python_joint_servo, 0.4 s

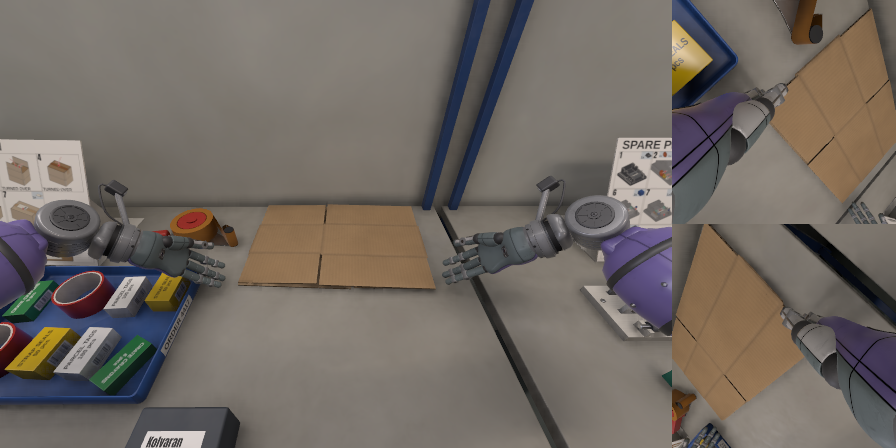R joints 66 56 -40 85 -74 68 -91, 539 -203 133, 1 99 -14, 35 -13 -93, 30, tips 56 104 74, 27 143 97, 2 154 101, -18 143 100. L joints 79 69 -66 89 124 -54 83, 521 237 131, 8 -99 -13, -33 -15 93, 31, tips 56 -104 75, 26 -143 96, 1 -156 99, -18 -145 97. Torso joints 434. Base. Head 2 40. Camera 169 2 507, 77 2 -64, 3 -100 0
right.servo_j([1.147, 0.978, -0.693, 1.492, -1.291, 1.186, -1.587])
right.gripper.move(0.030)
right.move_thumb(0.056, 0.104, 0.074)
right.move_index(0.027, 0.143, 0.097)
right.move_middle(0.002, 0.154, 0.101)
right.move_ring(-0.018, 0.143, 0.100)
left.servo_j([1.380, 1.208, -1.153, 1.554, 2.161, -0.941, 1.440])
left.gripper.move(0.031)
left.move_thumb(0.056, -0.104, 0.075)
left.move_index(0.026, -0.143, 0.096)
left.move_middle(0.001, -0.156, 0.099)
left.move_ring(-0.018, -0.145, 0.097)
torso.move(0.434)
base.move(0.000, 0.000, 0.000)
head.move(0.029, 0.698)

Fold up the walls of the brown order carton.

right.servo_j([1.163, 0.972, -0.697, 1.498, -1.318, 1.170, -1.576])
right.move_middle(0.004, 0.154, 0.101)
right.move_ring(-0.018, 0.146, 0.097)
left.servo_j([1.436, 1.201, -1.205, 1.554, 2.148, -0.911, 1.451])
left.gripper.move(0.030)
left.move_middle(0.004, -0.154, 0.102)
